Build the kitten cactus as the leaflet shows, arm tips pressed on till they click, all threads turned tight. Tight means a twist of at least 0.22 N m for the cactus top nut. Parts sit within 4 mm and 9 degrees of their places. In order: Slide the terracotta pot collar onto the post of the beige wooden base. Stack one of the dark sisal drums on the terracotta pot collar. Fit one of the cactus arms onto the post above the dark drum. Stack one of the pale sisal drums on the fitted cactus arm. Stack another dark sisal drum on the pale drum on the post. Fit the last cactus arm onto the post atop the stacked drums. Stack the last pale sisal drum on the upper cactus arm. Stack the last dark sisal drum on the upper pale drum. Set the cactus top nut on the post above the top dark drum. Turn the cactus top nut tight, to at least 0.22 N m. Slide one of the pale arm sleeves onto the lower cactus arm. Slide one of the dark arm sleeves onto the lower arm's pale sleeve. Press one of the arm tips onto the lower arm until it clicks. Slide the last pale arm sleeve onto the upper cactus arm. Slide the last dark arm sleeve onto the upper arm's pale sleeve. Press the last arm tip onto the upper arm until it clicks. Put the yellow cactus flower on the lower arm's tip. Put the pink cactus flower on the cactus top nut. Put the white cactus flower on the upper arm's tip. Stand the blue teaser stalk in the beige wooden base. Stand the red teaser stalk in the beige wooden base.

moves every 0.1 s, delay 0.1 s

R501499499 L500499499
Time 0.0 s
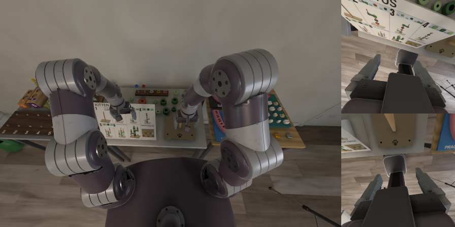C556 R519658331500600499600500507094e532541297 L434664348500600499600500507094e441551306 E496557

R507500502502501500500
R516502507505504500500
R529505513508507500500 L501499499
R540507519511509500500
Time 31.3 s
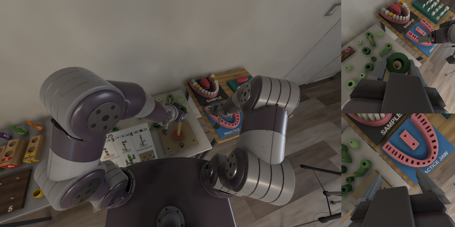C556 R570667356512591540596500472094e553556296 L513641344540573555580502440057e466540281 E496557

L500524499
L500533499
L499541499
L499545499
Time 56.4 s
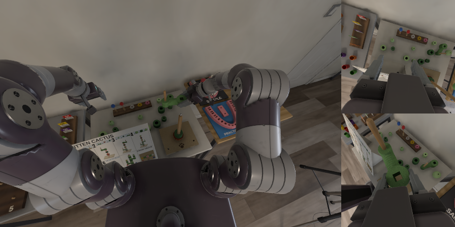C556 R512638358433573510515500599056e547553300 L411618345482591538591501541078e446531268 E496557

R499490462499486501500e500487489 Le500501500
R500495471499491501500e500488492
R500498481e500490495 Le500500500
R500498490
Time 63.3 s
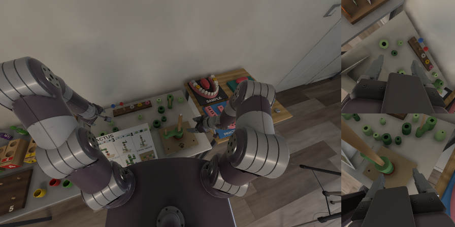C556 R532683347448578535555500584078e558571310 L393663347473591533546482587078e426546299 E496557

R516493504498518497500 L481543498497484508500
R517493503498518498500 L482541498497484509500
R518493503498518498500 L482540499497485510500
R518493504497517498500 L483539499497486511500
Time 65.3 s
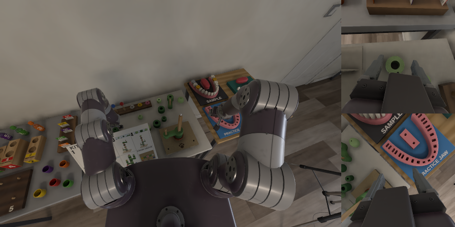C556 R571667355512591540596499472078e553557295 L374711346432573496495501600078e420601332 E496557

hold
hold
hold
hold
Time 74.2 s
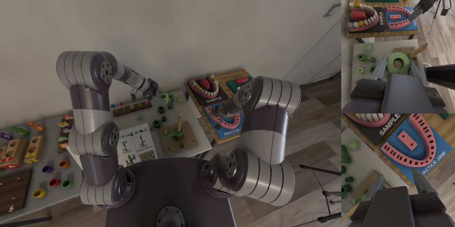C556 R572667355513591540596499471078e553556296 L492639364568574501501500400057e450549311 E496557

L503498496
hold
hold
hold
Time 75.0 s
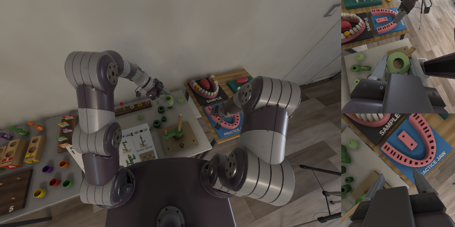C556 R572667355513591540596499471078e553556296 L498637358567573486480500402057e454550312 E496557

L517496481500519500500
L517496481500519500500
L516497481500519500500
L514498482500518500500
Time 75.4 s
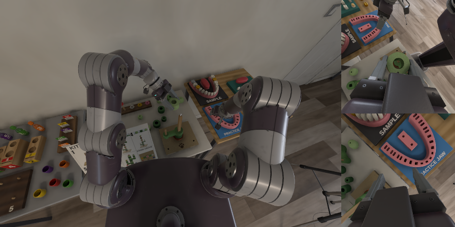C556 R572667355513591540596499471078e553556296 L506635350560573468453500412057e459552313 E496557

L513498483500517500500
L513498484500515499500
L512499485500510499500
L510500488
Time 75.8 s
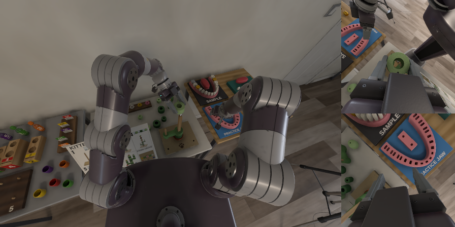C556 R572667355513591540596499471078e553556296 L512635344551573455433501425057e465554314 E496557

L506499492
L501499497500500500500
L499499499
hold
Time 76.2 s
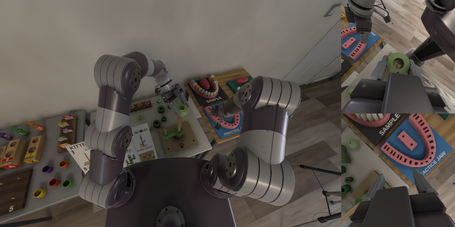C556 R572667356513591540596499471078e553556296 L514635341550573454432500427057e467554313 E496557

hold
hold
hold
L498499499
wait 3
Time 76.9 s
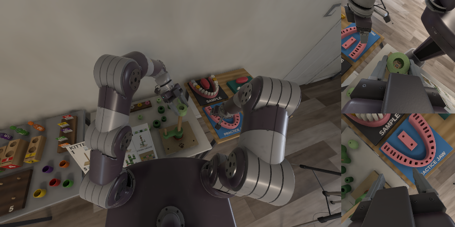C556 R572667355513591540596499471078e553556296 L514635341550573454432500427057e467554313 E496557

L499499498
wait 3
L499505497499500500500
L498511496
L498514497499500501500
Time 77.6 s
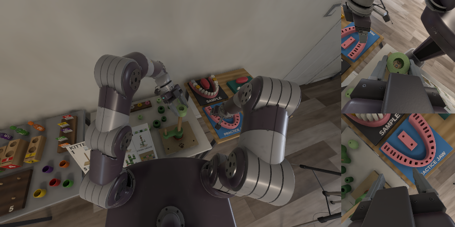C556 R572667355513591540596499471078e553556296 L514637341550573453432500427057e467554314 E496557

L498515498
L499516499
L499518499
L499527499
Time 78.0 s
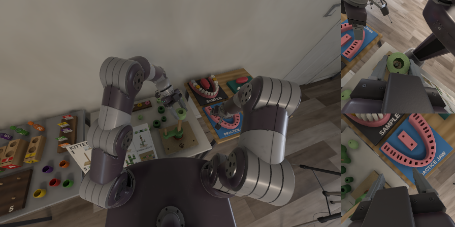C556 R572667355513591540596499471078e553556296 L513644340550573453432499427057e468557316 E496557

L499537499
L499543499
L499546499
L499547499
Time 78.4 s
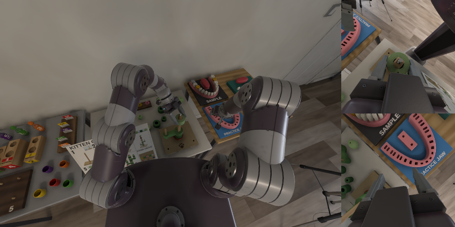C556 R572667355513591540596499471078e553556296 L513661340550573452432498427057e470566322 E496557

L500546499
L500543500
L499537500
L499527499
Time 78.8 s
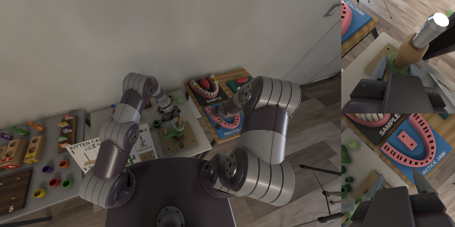C556 R572667355513591540596499471078e553556296 L513680340549573452432498427057e472580329 E496557

L499516499
L499507499
hold
hold
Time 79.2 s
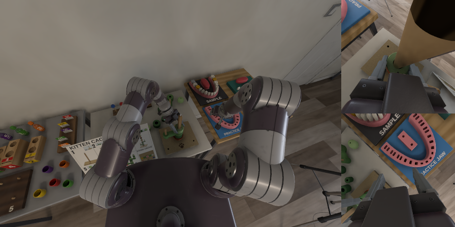C556 R572667355513591540596499471078e553556296 L513687340550573453432499427057e473586331 E496557

L499499499
L499501499
L499504499
L500505499
L500505499
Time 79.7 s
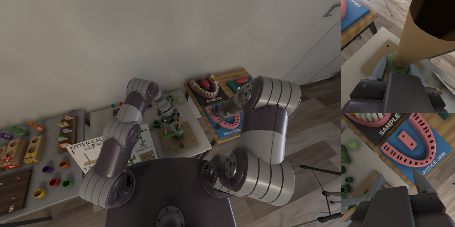C556 R572667355513591540596499471078e553556296 L513688340550573453432499427057e473587331 E496557

L499505499
L499499499
hold
hold
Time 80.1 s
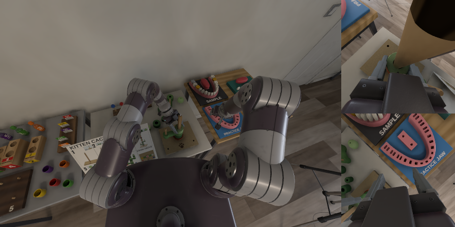C556 R572667356513591540596499471078e553556296 L513688340550573453432499427057e473588332 E496557

hold
hold
hold
L499499499500500500521
hold
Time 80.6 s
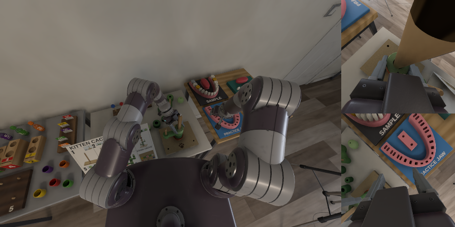C556 R572667355513591540596499471078e553556296 L513688340550573453432499427057e473588332 E496557

hold
hold
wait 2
L493491505
L486483512501499500500
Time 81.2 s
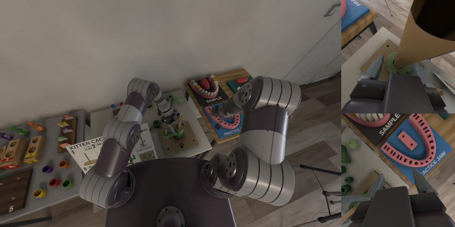C556 R572667355513591540596499471078e553556296 L513688340550573453432499427078e473588332 E496557

L482481520501495500500
L481485524500491500500
L483491524500487500500
L487498522500483499500
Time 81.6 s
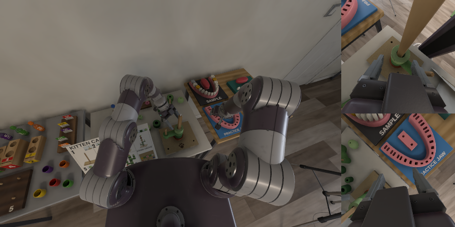C556 R572667355513591540596499471078e553556296 L507681348553573457438499422078e466584332 E496557

L490503521500482499500
L490507522500481500500
L490509522500481500500
L490510522501481500500
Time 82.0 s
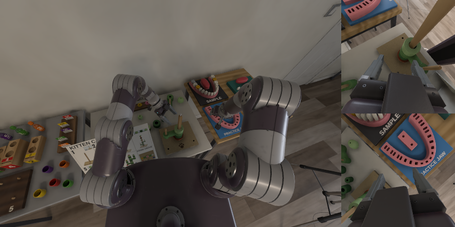C556 R572667355513591540596499471078e553556296 L502683358563573472460499408078e460584334 E496557

L489510523501481500500
L489510524501482500500
L489511524501482500500
L489512524500481500500
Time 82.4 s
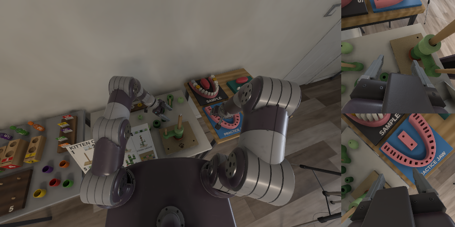C556 R572667355513591540596499471078e553556296 L498687369568573491487499401078e455588335 E496557

L488511525500481500500
L488511525501481500500
L487512525501481500500
L486513526501482500500
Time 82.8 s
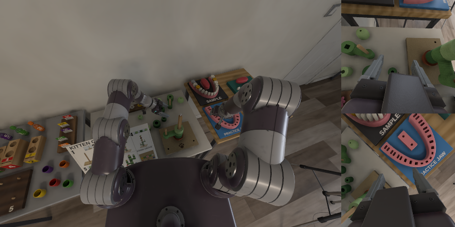C556 R572667355513591540596499471078e553556296 L493693380568573510515499401078e452592336 E496557

L486514526501482501500
L487514526501481501500
L487515527501481500500
L487516526501481500500
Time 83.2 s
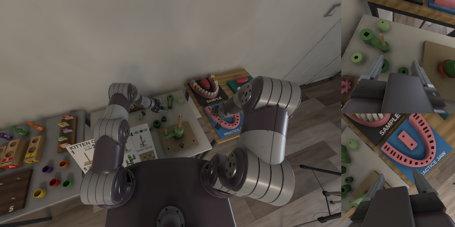C556 R572667355513591540596499471078e553556296 L487699391562573528542500409078e451598337 E496557

L487517524501483500500
L489517520500486500500
L492516514500491500500
L496513508501496501500
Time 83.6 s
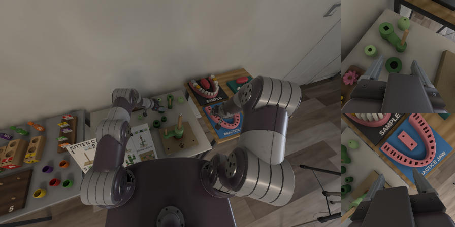C556 R572667355513591540596499471078e553556296 L482707402553573542563499422078e450607338 E496557

L499507503
hold
hold
hold
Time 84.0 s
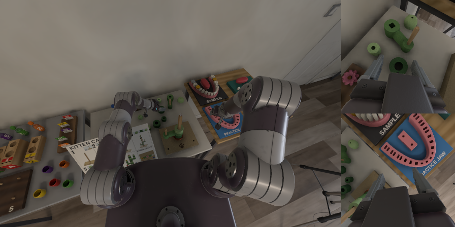C556 R572667355513591540596499471078e553556296 L481711404551573545566500425078e450612338 E496557

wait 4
L500499498
L500501496
L501502495
L501503496
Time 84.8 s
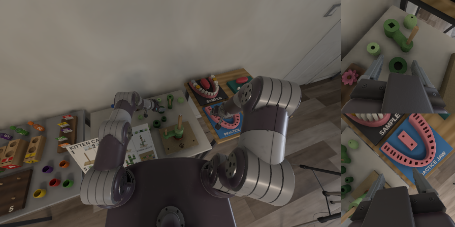C556 R572667355513591540596499471078e553556296 L481712404551573545566501424078e451611338 E496557

L500504498
L500505498
L500505499
L500505499
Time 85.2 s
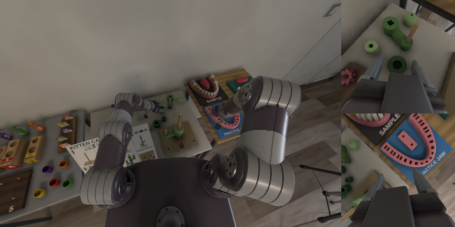C556 R572667355513591540596499471078e553556296 L481714403551573545566501424078e451613338 E496557

L499504499
L499504499
L500505499
L500505499
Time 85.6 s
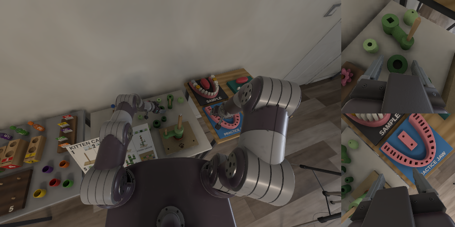C556 R572667355513591540596499471078e553556296 L481716403551573545565501424078e451616338 E496557

L500504499
L499504499
L500505499
L500505499
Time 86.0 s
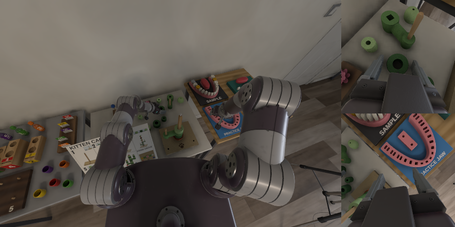C556 R572667355513591540596499471078e553556296 L481719403551573545565501424078e451618338 E496557

L500504499
hold
hold
L499499499
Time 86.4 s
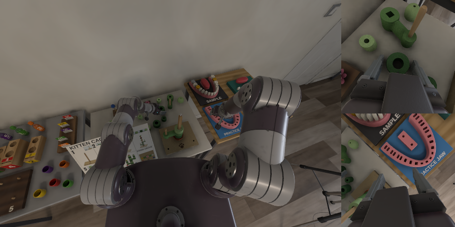C556 R572667355513591540596499471078e553556296 L481721403551573545565501424078e451621338 E496557

L499500499500500499460
L500499499500500499460
L500499499500500500460
L500499499500500500490
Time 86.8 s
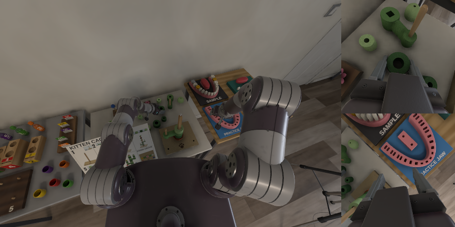C556 R572667355513591540596499471078e553556296 L481721403552573545566500424057e451621338 E496557

L500499499500500500490
L500498499500500500490
hold
hold
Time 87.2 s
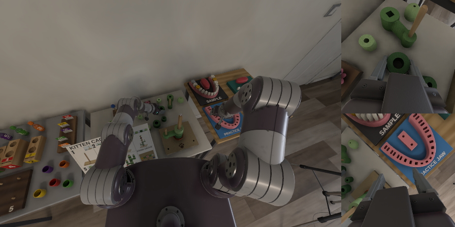C556 R572667355513591540596499471078e553556296 L481721403551573544566500424057e451621338 E496557

L499499499
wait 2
L500487499
L501474499
L502460497
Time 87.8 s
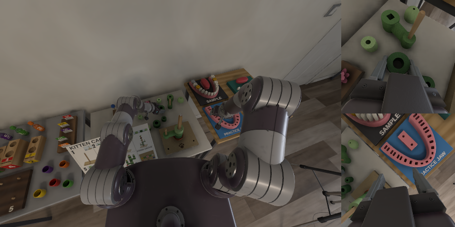C557 R572667355513591540596499471078e553556296 L481717403551573545566500425057e451619338 E496557

L504451496500500500500
L507446494
L510447491
L514448488
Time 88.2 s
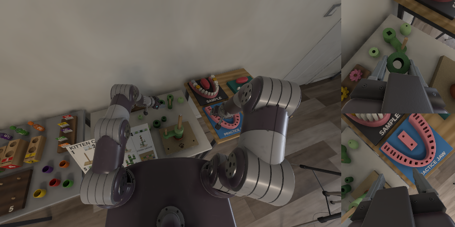C556 R572667355513591540596499471078e553556296 L483697402551573545566501425057e452599337 E496557

L518450485500502500500
L520450482
L519453478500503499500
L519456474499503499500
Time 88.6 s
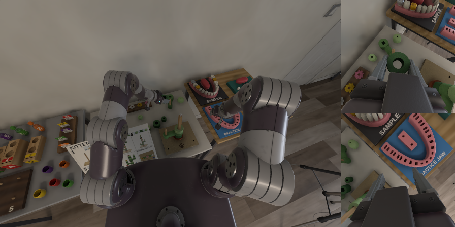C556 R572667355513591540596499471078e553556296 L491676395551573545565501424057e456578331 E496557

L518457470499503500500
L518459467500503500500
L518461464500503499500
L517464462499504499500
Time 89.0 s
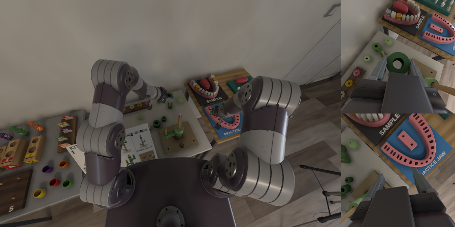C556 R572667355513591540596499471078e553556296 L498658383553573543562501422057e460561319 E496557

L516465460499504500500
L516467458499504500500
L516468456500505499500
L515470455500506499500
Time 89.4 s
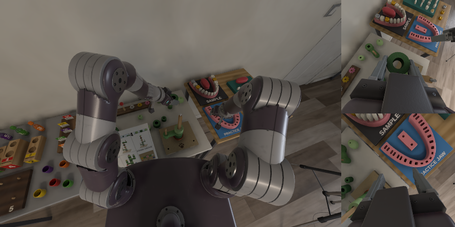C556 R572667356513591540596499471078e553556296 L505643366555573540558501419057e461547304 E496557

L515473454499506500500
L515480456499506500500
L513488461499506500500
L509499473499505500500
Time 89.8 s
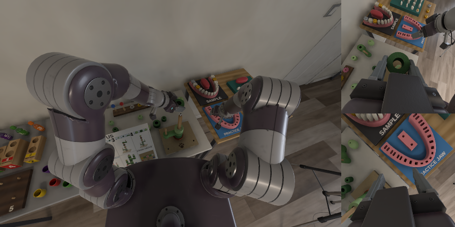C556 R572667356513591540596499471078e553556297 L511633348558573536552501414057e461537288 E496557

L505507486
L501506494
hold
L499500498
